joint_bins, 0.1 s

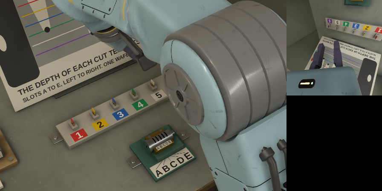R joints -5 30 -7 87 -47 76 -24, 600 -88 207, 0 -45 -89, -22 87 -44, 26. Torso joints 465. Camera 118 228 770, 52 -37 -77, -55 -83 3

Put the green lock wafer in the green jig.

132 133 133 128 125 124 100 93 128
